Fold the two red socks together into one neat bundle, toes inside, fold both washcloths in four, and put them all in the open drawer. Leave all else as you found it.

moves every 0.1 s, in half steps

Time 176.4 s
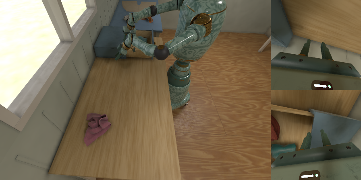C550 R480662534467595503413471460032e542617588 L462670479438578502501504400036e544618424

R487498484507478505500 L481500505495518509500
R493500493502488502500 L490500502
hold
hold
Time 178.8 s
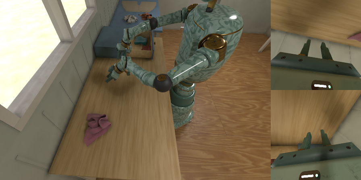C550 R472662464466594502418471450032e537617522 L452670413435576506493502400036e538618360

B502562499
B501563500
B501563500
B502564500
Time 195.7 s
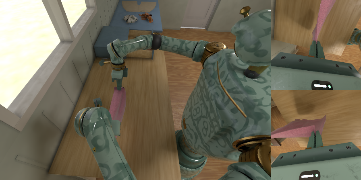C550 R483636365498598480507521598003e532600426 L479632303501597526600498501003e519599233

R556546496 L556544494500498498500
R568540496 L568540492
R576536495 L576536493
R578534494e527526528 L578534492
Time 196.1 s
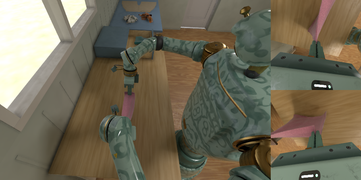C550 R497645364498598479506521598003e537606433 L493641302501597526600498502003e524604225

R576536495 L578536492
R574538495 L576540493
R572542493 L572544493
R570546494 L568550492
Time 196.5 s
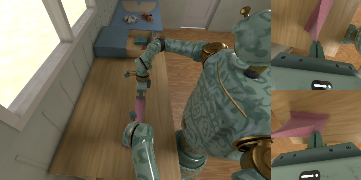C550 R513654363498598479506521598003e543612438 L509650301502597526600498502003e530609219

R566548494 L564554493
R564548495 L564556495e526540485
R562550497 L564556495
R560550495 L560558493
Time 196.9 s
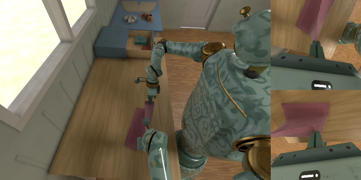C550 R527665362498598479506521598003e549618441 L522662300502597526600498502003e536617215

R554554495 L554558495498502500500
R546552496e529542503 L548556496
R534542498 L536544496500500500500
R522528498 L522528496
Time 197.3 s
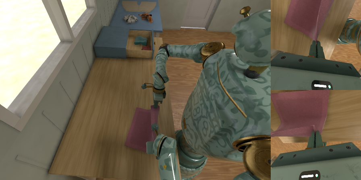C550 R536675361498598479506521598003e554626442 L531673299502597526600498502003e541624213

R510516498 L510514498
hold
hold
hold
hold
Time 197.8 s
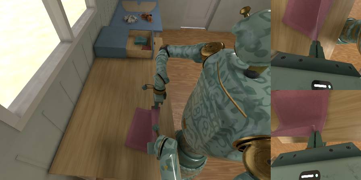C550 R536677361498598479506521598003e555627442 L532674299502597526600498502003e542625213

R500502502498502498500 L490504502499496496500
R498506502496504499500 L479506506499492492500
R491508506493506497500 L466508512498488486500
R482510511491508495500 L454510516497482480500
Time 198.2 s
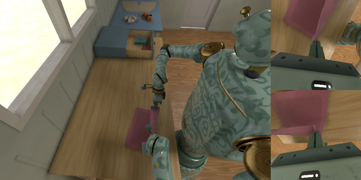C550 R535678362499597477509523597003e557628443 L528676300506597525599492507003e539625215

R470510515489508496500 L447510520496478476500
R461510519487510498500 L445510520495478474500
R459512521487510496500 L443514520495478474500
R459518521489510496500 L443522522493478475500
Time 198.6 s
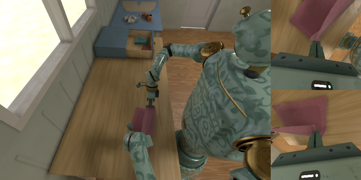C550 R527681366501594467517532593003e561628446 L514679305523594524592471525003e532625224

R459524521489510496500 L445528522492478477500
R459530521489508496500 L447534520492478477500
R461536519489508496500 L448542517492480479500
R464542516491508497500 L450548517493484483500
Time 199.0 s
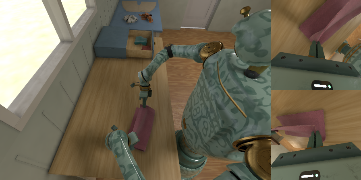C550 R518688370502591460524539589003e563629447 L503687309536590523581457540003e526627236

R468546516494506499500 L454552516494488489500
R472544515 L462550513495492493500
R480536512500502498500 L473540509
R489524506500500500525 L483528505498498500525
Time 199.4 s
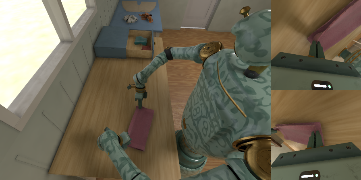C550 R512696373502590457526541587004e563633444 L495696312540589523576454545003e523631248

R495508493500500500500 L499510504
R495496483 L514496508
R496494487 L513494504
R499496494 L506498501
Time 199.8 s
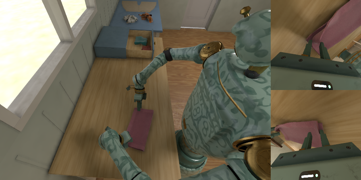C550 R511696371502590457526541587028e562634443 L497696313539589523576454545028e524631249

hold
hold
hold
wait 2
R503502508506500501500 L493500497499500504500
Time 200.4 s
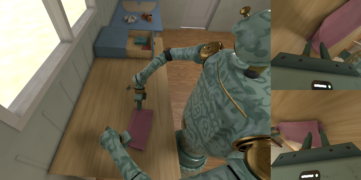C550 R511696371502591458526541588028e562634443 L497696314539589523577455546028e524631249

R505502517512500500500 L486502492495500509500
R507500529518500501500 L475500486491500516500
R511494537522500500500 L469496483488500522500
R510474535520500500500 L469480483489500520500
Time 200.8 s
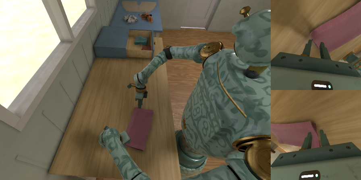C550 R513696376501595469526530592028e562632444 L492696311529594517581466548028e523630248

R508454525516500501540 L474462482491500516512
R506448499514500500540 L484442476494500511500
R505452469512500500540 L497430470495500509500
R501470437512498500522 L510432454494500509500
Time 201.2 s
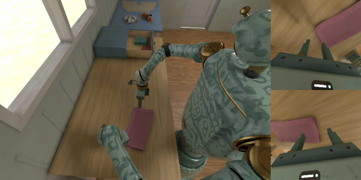C550 R514685375500598480526519595089e557626444 L489683305519598511584478550040e522622242

R501492413514498500500 L521442437492500514500
R501504400516500499500 L528450426493500516500
R500506396518500501500 L531452421491500516500
R501506400516498501500 L531454423490500514500
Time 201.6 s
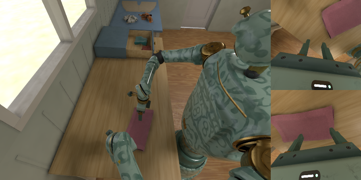C550 R514686356500600491525508596090e542629427 L494673291508599506586490551040e527614225

R502506410514498501500 L528458430490500512500
R502504433510500500500e464506423 L521468447494500509500
R500502455506500501500 L514480465495500507500
R500502478 L507490482
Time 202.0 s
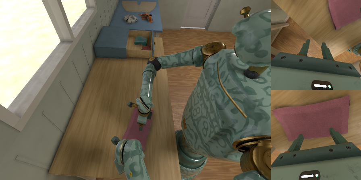C550 R515687340500600500525500597090e533629410 L499666279499600500586500551040e533609215

hold
R500500500500500500500
hold
R500500500
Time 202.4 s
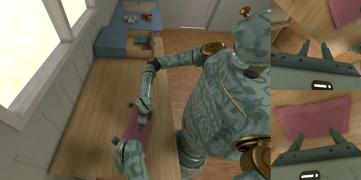C550 R514687340500600501525500597090e533629409 L499666279500600500586500551040e533609214

R492506503500502500500
R485514507500506500500
R477522508500506500500
R475528508500506500500
